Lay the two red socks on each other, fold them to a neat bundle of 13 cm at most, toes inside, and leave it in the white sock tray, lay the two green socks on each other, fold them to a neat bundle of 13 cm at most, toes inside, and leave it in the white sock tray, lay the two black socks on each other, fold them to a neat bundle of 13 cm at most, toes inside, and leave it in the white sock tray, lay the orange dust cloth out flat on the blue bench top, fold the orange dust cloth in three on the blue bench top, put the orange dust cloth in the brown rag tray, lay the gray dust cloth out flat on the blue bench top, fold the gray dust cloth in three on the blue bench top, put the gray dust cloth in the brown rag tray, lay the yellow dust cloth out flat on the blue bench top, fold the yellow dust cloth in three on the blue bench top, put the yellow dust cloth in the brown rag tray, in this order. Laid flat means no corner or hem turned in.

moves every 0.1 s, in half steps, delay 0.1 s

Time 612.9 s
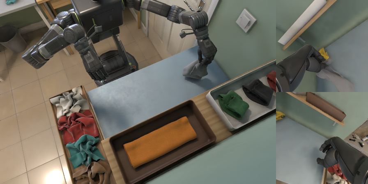C567 R452684359524597496539487409028t515525624i521568625m504568625r488569621l473571609e362680382 L581698380509598481456521587002t516465625i520446627m503449626r487453622l472451609e555701473

R494504499504500496500 L461440508498504498500e497470494
R494504497504500496500 L459442508498504500500
R492506497504500496500 L457442507498504500500
R494506497504502496500 L455442505
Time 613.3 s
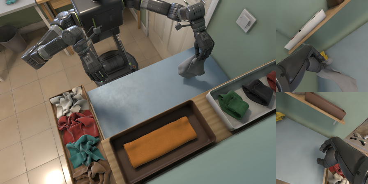C567 R451685358527596499539488409028t515525624i521568625m504568625r488569621l473571609e360682382 L574687381510597480458523588002t516465625i520446627m503449626r487453622l472451609e554696472

R494506497505502494500 L455444503498504498500
R494504499 L455446503496504498500
R494504499503500494500 L455448503
R496504500505500494500 L453450505498504500500
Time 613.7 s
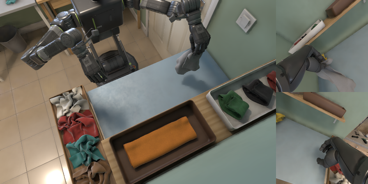C567 R451687357529596502537490408028t515525624i521568625m504568625r488569621l473571609e358683382 L565676382510597478461524589002t516465625i520446627m503449626r487453622l472451609e552691469

R496506500505502494500 L453452503496504500500
R496506500505502494500 L453458503496504500500
R498506500505500494500 L455460503496504498500
R498506500505500494500 L457464503
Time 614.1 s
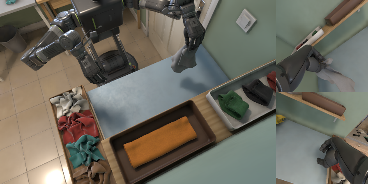C567 R450688357533594504536491407028t515525624i521568625m504568625r488569621l473571609e357685382 L556667382510596475463527589002t516465625i520446627m503449626r487453622l472451609e550686466

R500508500505500494500 L455466503498504500500
R500508500505500494500 L456468501496504500500
R500506500503500494500 L456470501496504500500
R498506500503500494500 L456472501496504498500
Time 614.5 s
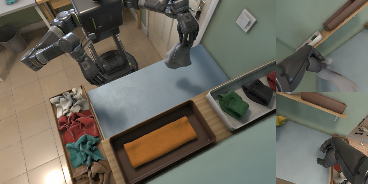C567 R450690357537593508536493407028t515525624i521568625m504568625r488569621l473571609e355688382 L546660382510596473466529589002t516465625i520446627m503449626r487453622l472451609e547681463

R498506500505502494500 L456474501496506498500
R498506500505502494500 L456474501
R500506498505500494500 L456476501496504500500e487482489
R500508498505500494500 L456478501496504500500e489486491
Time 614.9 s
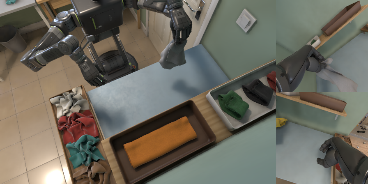C567 R450692356541591510535494407028t515525624i521568625m504568625r488569621l473571609e353690383 L538655382510595471469531590002t516465625i520446627m503449626r487453622l472451609e544678461

R500508500503500494500 L458482500496506500500e491488493
R500506500503500494500 L464484500e489492491
R500504500503500494500 L472488501498504500500
L478492502
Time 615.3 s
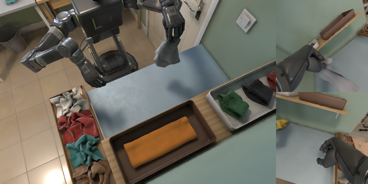C567 R450693356544589512535495406028t515525624i521568625m504568625r488569621l473571609e352692383 L530652381510594468471533590002t516464625i520446627m503449626r487453622l472451609e542676459

L488496501498502500500
hold
hold
hold
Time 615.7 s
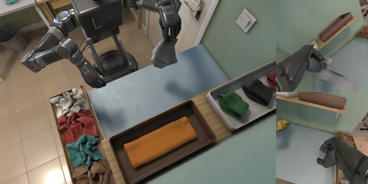C567 R451694355545588513535496406028t515525624i521568625m504568625r488569621l473571609e352692383 L527651381510594467473534590002t516464625i520446627m503449626r487453622l472451609e542676459

hold
hold
hold
hold
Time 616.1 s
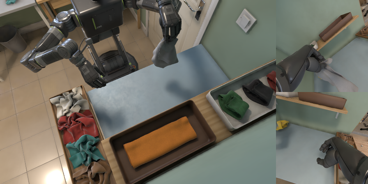C567 R451694356545588513535496406028t515525624i521568625m504568625r488569621l473571609e352692383 L528651381509594467473534590002t516464625i520446627m503449626r487453622l472451609e542676459

L502500504
hold
hold
hold
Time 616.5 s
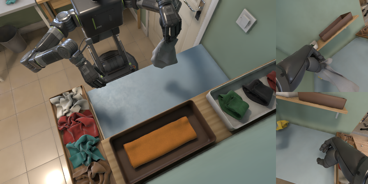C567 R451694355545588513535496406028t515525624i521568625m504568625r488569621l473571609e352692383 L528652381509594467473534590002t516464625i520446627m503449626r487453622l472451609e542677459

hold
hold
hold
hold
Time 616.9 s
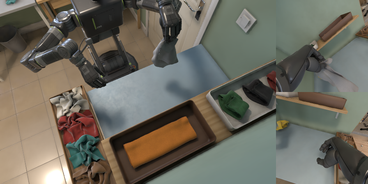C567 R451694355545588513535496406028t515525624i521568625m504568625r488569621l473571609e352692383 L528652381509594467473534590002t516464625i520446627m503449626r487453622l472451609e542677459

hold
hold
hold
hold
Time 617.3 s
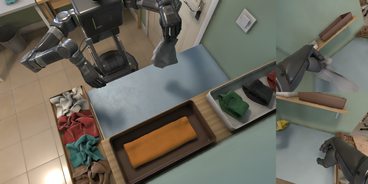C567 R451694355545588513535496406028t515525624i521568625m504568625r488569621l473571609e352692383 L528652381509594467473534590002t516464625i520446627m503449626r487453622l472451609e542677459

hold
hold
hold
hold
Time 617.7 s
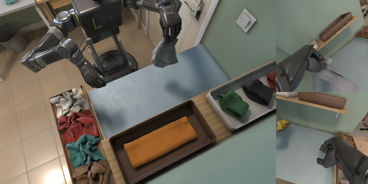C567 R451694355545588513535496406028t515525624i521568625m504568625r488569621l473571609e352692383 L528652381509594467473534590002t516464625i520446627m503449626r487453622l472451609e542677459

hold
hold
hold
hold
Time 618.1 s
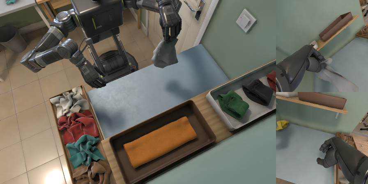C567 R451694355545588513535496406028t515525624i521568625m504568625r488569621l473571609e352692383 L528652381509594467473534590002t516464625i520446627m503449626r487453622l472451609e542677459

hold
hold
hold
hold
